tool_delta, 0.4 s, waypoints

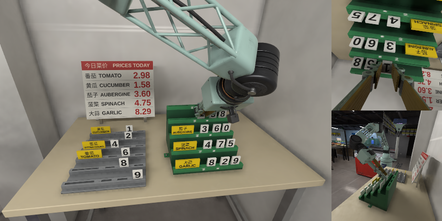R 159 282 608, -10 64 76, -99 -1 -12, 31. Base. Camera 456, 1 41 91, 100 -1 0

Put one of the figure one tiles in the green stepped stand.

R506500505500501499469 B499500500
